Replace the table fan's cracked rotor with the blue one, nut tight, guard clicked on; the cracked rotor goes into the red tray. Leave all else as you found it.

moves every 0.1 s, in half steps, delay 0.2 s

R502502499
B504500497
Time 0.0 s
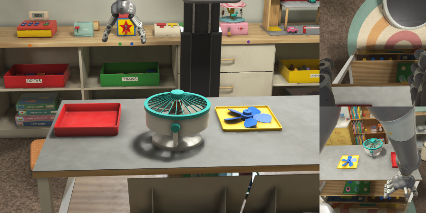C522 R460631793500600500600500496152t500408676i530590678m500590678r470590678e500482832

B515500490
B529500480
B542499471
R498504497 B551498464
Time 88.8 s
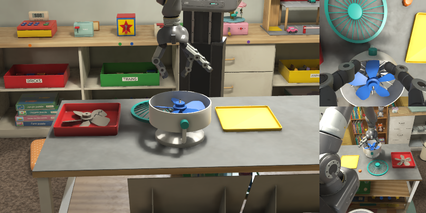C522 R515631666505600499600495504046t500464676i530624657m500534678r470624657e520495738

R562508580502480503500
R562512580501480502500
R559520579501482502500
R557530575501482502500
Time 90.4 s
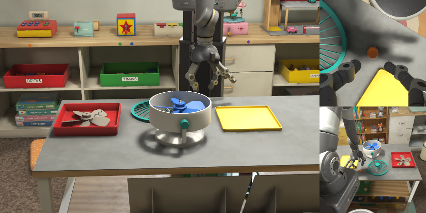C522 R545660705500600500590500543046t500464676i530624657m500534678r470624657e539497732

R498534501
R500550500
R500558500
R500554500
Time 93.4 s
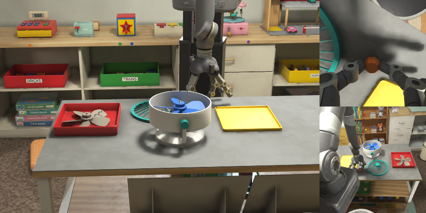C522 R545672706500600500590500543026t500473676i530609669m500522678r470610669e541507725

R500400500502498499500i500492504e481414572
R497400495502496499500e478422576
R492402484r500495502e476432573
R486416464501496502500i500497501e475452555
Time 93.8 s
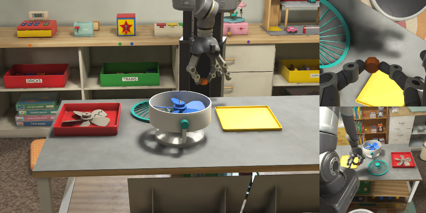C522 R545649705500600500589500545026t500473676i530598675m500522678r470599674e539490737

R477444435e472484524
R468470412502498499500e473510493
R462492402502496499500
R462502402500496500500
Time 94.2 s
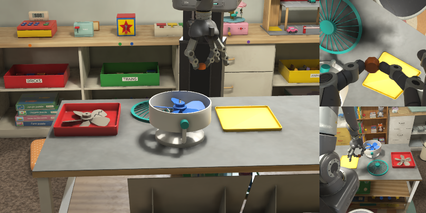C522 R541633695500600500588501547026t500473676i530595676m500522678r470595676e534481748

R462506402
R464506401498496501500
R462506402
R463504403498498501500
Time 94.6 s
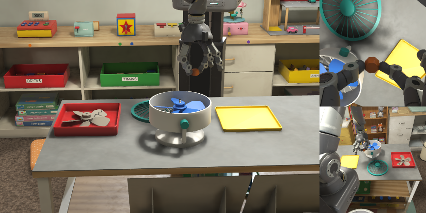C522 R532632673500600501587500550026t500473676i530594676m500522678r470595676e528489740

R463504403499498498500
R463504403497496499500
R465506407
R471504417498498501500
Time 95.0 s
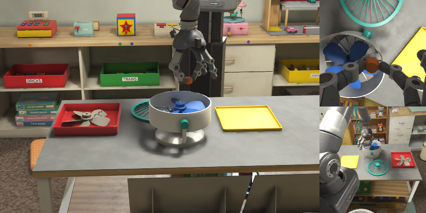C522 R524633651501600501586499552026t500473676i530594676m500522678r470595676e524503730

R478504436
R485502460
R492502484
R498500497
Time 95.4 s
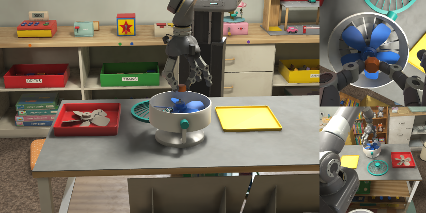C522 R518633635501600501585499553026t500473676i530594676m500522678r470595676e523519722

hold
R500502500498500501500
hold
hold
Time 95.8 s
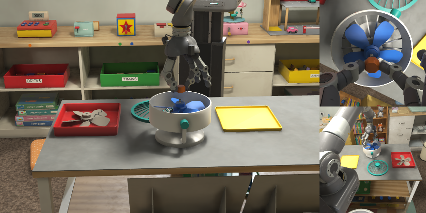C522 R518633634500600500585500553026t500473676i530594676m500522678r470595676e523520722

R498518501
R496534500
R496536500
R498528501
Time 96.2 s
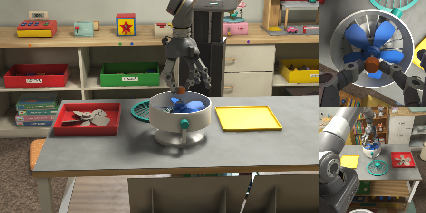C522 R518635634500600500585500553026t500473676i530594676m500522678r470595676e523521721

R501520502
R500516500
R499514498
R500514500500504500500
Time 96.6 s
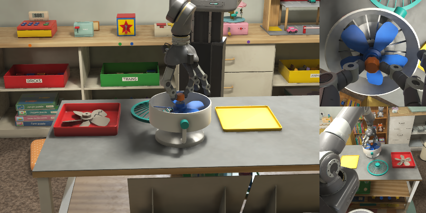C522 R517641634500600500585500553026t500473676i530594676m500522678r470595676e522524720

R500510500500524500500
R500506500500548500500
R500504500500572500500
R500504500500590500500
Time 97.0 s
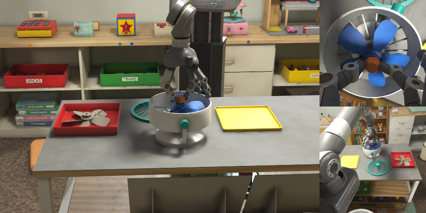C522 R517643634500600500591500541025t500473676i530594676m500522678r470595676e523526720

R499504498500596500500
R499504498500596500500
R499504498500596500500
R499504498499596498500
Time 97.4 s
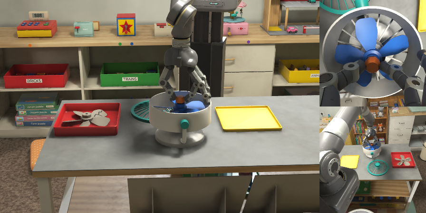C522 R517643634500600500597500475026t500474675i530594676m500523678r470595676e527525719

R499504498499596498500
R499504498500596500500e530500496
R499504498500596500500
R499504498500596500500
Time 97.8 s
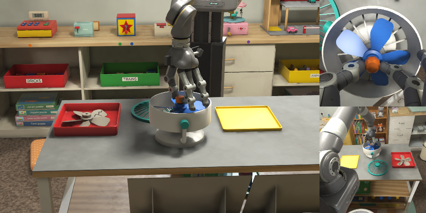C522 R517643634500600500561500421026t500474675i530594676m500523678r470595676e532525718

R499504498499596498500
R499504498499596498500
R497504499500598500500
R499504498500594500500
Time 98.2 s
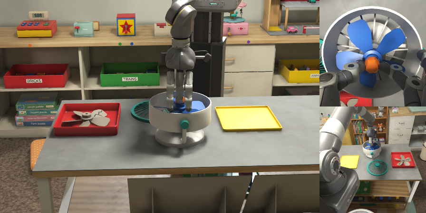C522 R517643634500600500482500402026t500473675i530594676m500522678r470595676e538526717

R499504498498578501500
R497504499498558501500
R497504499500532500500
R499504498500510500500
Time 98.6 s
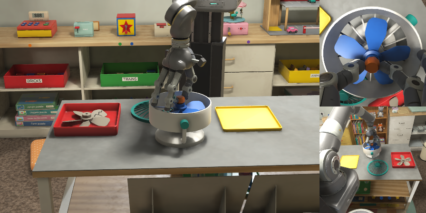C522 R517643634500600500426500433026t500473675i530594676m500522678r470595676e543528716

hold
hold
Rt500504499m500494498
Rt500499500m500499500
Rt500498500m500502500
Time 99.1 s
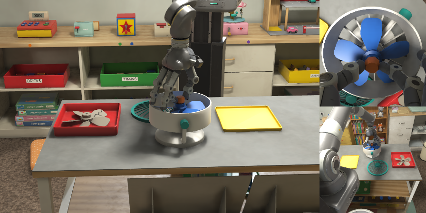C522 R517643634500600500420500440028t500472676i530594676m500523678r470595676e544528716

Rt500497500m500503500
Rt500497500m500504500
Rt500494500i500509496m500508500r500509496
Ri500517491m500506500r500517491
Rt500498500i500517490r500517490
Ri500516489r500516489
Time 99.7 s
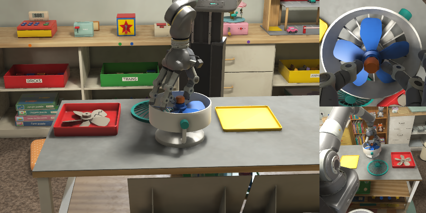C522 R517643633500600500420500440038t500467676i530599674m500529678r470600674e543528716

Ri500514490r500514490
R500502500500486500500i500510492r500510492
R500502500500464500500i500506495r500506495
R500502500498438501500
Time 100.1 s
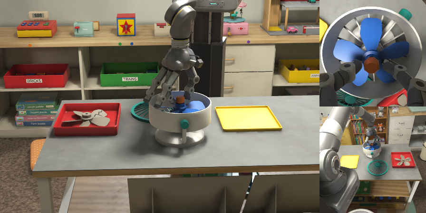C522 R517643633500600500421500439042t500466676i530621661m500531678r470620661e544528716

R501502502498416501500i500502498
R499502503498404501500
R498502501498402501500
R498502501500402500500
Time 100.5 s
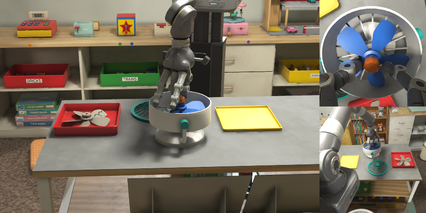C522 R517643633500600499463499407042t500466676i530624657m500531678r470624657e540526717

R500502500500402500500
R500502500497400499500
R500502500497402499500e475492506
R499502503499402498500
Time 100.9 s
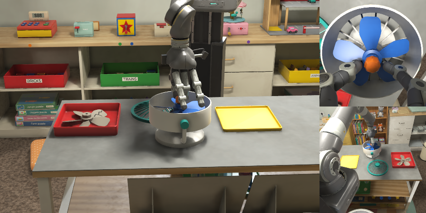C522 R517643633501600498538498408042t500466676i530624657m500531678r470625657e534525718

R501504502501402497500
R500504500499402498500
R497502499499402498500
R500502500500402500500
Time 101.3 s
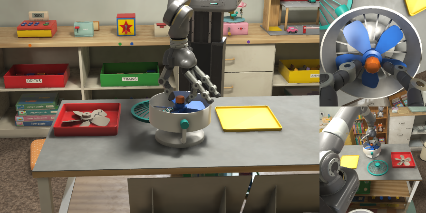C522 R517644634503600499592496460042t500466676i530624657m500531678r470625657e527525719

R500502500500400500500
R500502500501410497500
R500502500501428497500
R499502498500454500500
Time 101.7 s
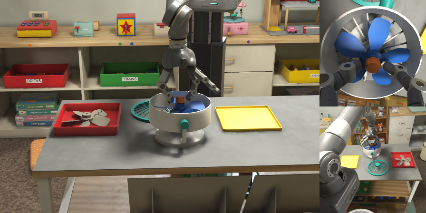C522 R517643634504600501594496535042t500466676i530624657m500531678r470625657e522528719

R501504502500480500500
hold
R500502500
hold
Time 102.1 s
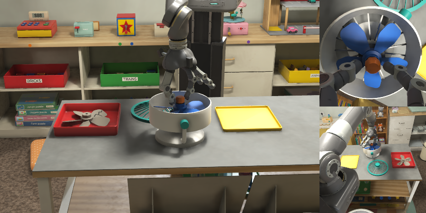C522 R517644634504600503580495560042t500466676i530624657m500531678r470625657e520530719

Rt500505500m500494500
hold
Rt500505500m500494500
Rt500505500m500494500
Rt500505500m500494499
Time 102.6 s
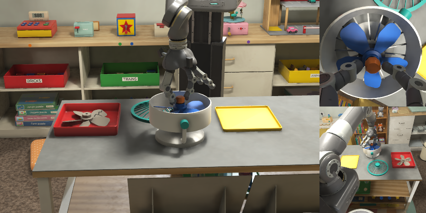C522 R517644634504600503580495560037t500468676i530624657m500528678r470625657e520530719

Rt500505500m500499499
Rt500501499m500495498
Rt500506498i500496503m500487496r500496503
Rt500510496i500493506m500479493r500493506
Rt500512496i500492506m500478492r500492506
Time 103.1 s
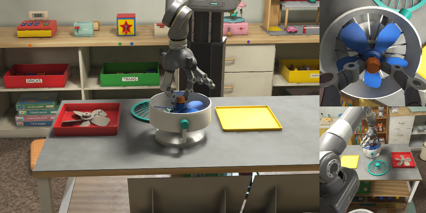C522 R517644634504600503580495560028t500474676i530624657m500525678r470625657e520530719

R499500498500514500500t500513496i500492506r500492506
R499500498500538500500i500492506r500492506
R497500499500564500500i500492505m500479492r500492505
R498500501500586500500i500492505r500492505
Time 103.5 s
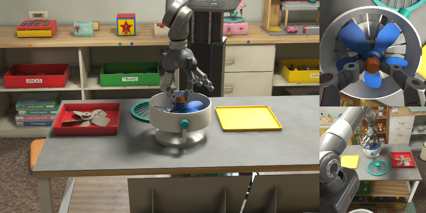C522 R517644634505600503583495556024t500475675i530616663m500522678r470616664e520530719

R500500500500598500500i500492505r500492505
R500500500500600500500i500493504r500492505
R500500500500602500500i500493504r500492505
R498500501500602500500i500493504r500493504
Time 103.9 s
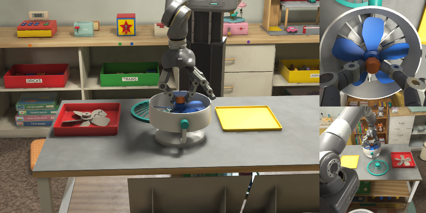C522 R517644634505600500600495499024t500475675i530606670m500522678r470606670e523527719

R500500500500600500500
R498500501500600500500i500495503
R498500501500602500500e543486498
R500500500500602500500
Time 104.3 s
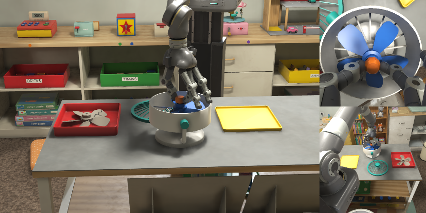C522 R517644634504600496570495429024t500475675i530598675m500522678r470598675e528523719

R500500500500600500500
R500500500500600500500
R500500500500600500500
R500500500500602500500
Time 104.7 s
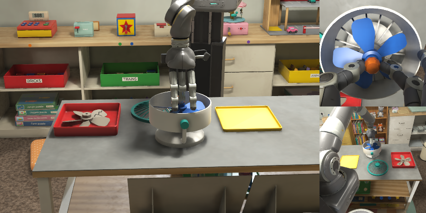C522 R517644634500600495499495400024t500475675i530595676m500522678r470597676e537522718

R500500500500602500500
R500500500501600502500
R500500500501600502500
R500502500500600500500
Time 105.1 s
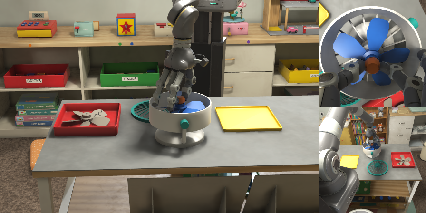C522 R517644634497600496428495430024t500474676i530595676m500522678r470597676e546525717

R500500500500600500500
R500500500500602500500
R500502500500602500500
R500500500500600500500
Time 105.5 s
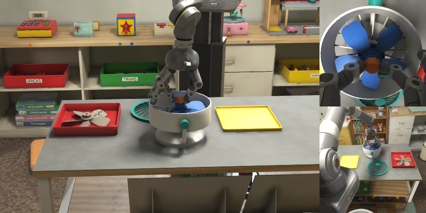C522 R517644634495600500401495491024t500474676i530595676m500522678r470597676e552531715

R500500500500600500500
R499502498501600502500
R500502500501600502500
R500500500498602501500e515518498
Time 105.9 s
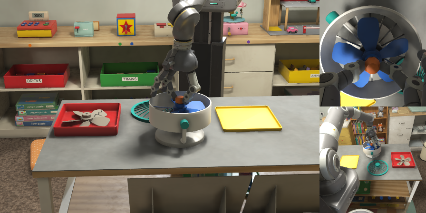C522 R517644634497600504423495564024t500474676i530595676m500522678r470597676e555536714

R497500499500592500500
R499500498500574500500
R499502498500548500500
R500500500500520500500
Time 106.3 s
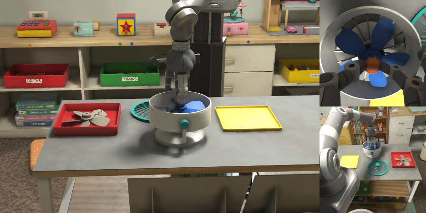C522 R517644634500600505498495600024t500474676i530595676m500522678r470597676e557542714

hold
hold
Rt500509497m500484495
Rt500503499m500495499
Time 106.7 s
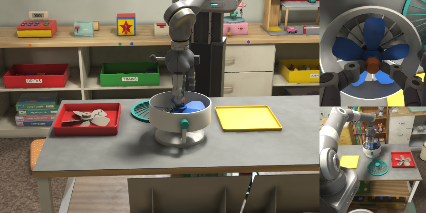C522 R517644634501600505520494598024t500475675i530595676m500522678r470597676e558543714

Rt500499500m500501500
Rt500498500m500502500
Rt500497500m500502500
Rt500496500m500503500
Rt500494500i500514492m500507499r500513492
Ri500517491m500505499r500517490
Ri500517490r500516490
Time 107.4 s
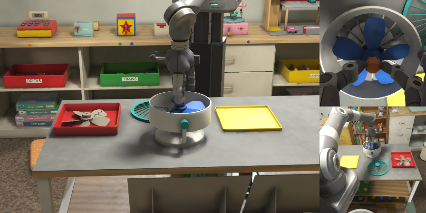C522 R517644634501600505520495598032t500471676i530595676m500526679r470597676e557543714

Ri500516489r500515489
R498502501500496500500i500512491r500511491
R500502500500474500500i500509493r500508493
R500502500500450500500
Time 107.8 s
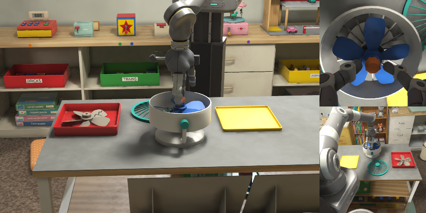C522 R517644634501600505520495598041t500467676i530615665m500531678r470616664e558543714

R501502502500426500500i500502498r500502498
R501502502500406500500i500502498
R500502500500400500500i500503497
R500502500500400500500r500501500
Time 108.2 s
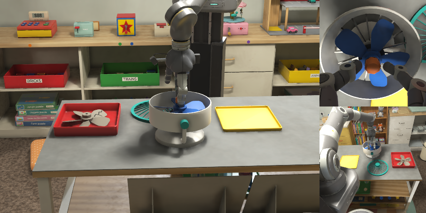C522 R517644634499600505483495598041t500467676i530622659m500531678r470624657e557541714

R500502500500400500500
R501500502500398500500
R501500502500398500500
R498502501500400500500e491468508
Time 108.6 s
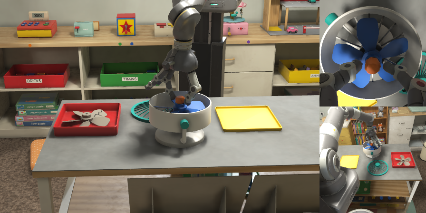C522 R517644634496600504425495566041t500467676i530622659m500531678r470625656e555536714

R498502501500400500500i500504496
R501502502500400500500
R500500500500400500500
R498502501500400500500
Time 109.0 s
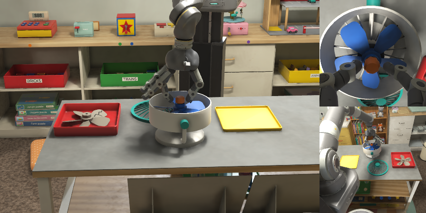C522 R517644634495600500400495493041t500467676i530622659m500531678r470625657e552529716

R498502501500400500500
R498502501500400500500
R500500500500400500500
R500502500502400499500
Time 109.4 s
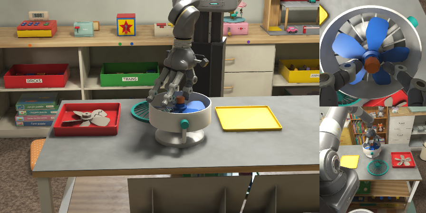C522 R517644634496600496442494419041t500467676i530622659m500531678r470625657e545524717

R498502501502400499500
R498502501500400500500
R500500500499400498500
R499502498502400499500
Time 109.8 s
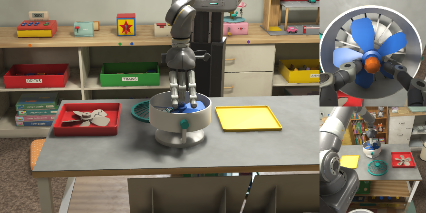C522 R517644634500600495516495401041t500467676i530622659m500531678r470625657e535523718

R497504499500398500500
R500504500500398500500
R500502500500400500500
R500502500500400500500
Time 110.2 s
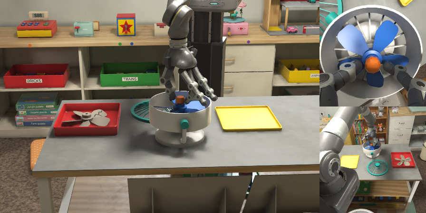C522 R517644634504600497581495442041t500467676i530622659m500531678r470625657e527524719

R499502498500400500500
R500502500500404500500
R500502500502418499500
R500502500500438500500
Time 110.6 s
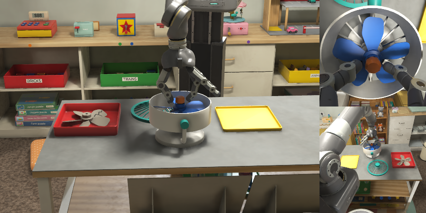C522 R517644634505600500599495516041t500467676i530622659m500531678r470625657e521528719

R500504500500466500500
hold
hold
hold
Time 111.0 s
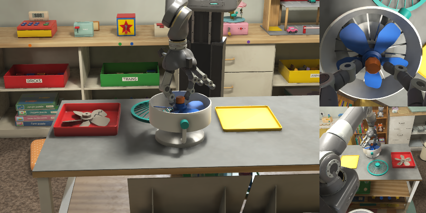C522 R517644634504600503580495560041t500467676i530622659m500531678r470625657e520530719

R500500500500500500500t500504500i500502498m500496500
Rt500505500m500495500
Rt500505500
Rt500505500i500503497m500495500
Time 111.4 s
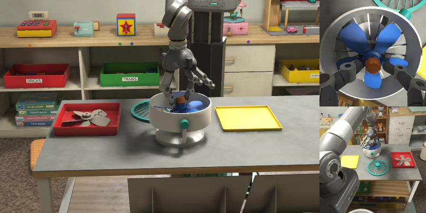C522 R517644634504600503580495560038t500468676i530622660m500529678r470625657e520531719

Rt500505500m500495500
Rt500505500m500499500
Rt500502499m500497499
Rt500506498i500502499m500489497r500497502
Rt500511496i500498502m500481493r500493506
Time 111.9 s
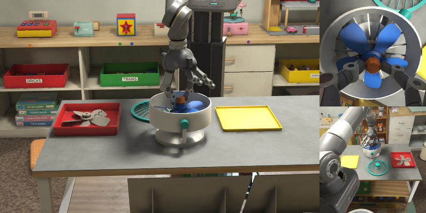C522 R517644634504600503580495560029t500474676i530620661m500526678r470625657e520530719

Rt500512495i500493505m500479492r500493506
R500502500500504500500t500513496i500492506m500479493r500492506
R500502500500526500500t500513496i500492506r500492506
R500500500500550500500i500492505r500492506
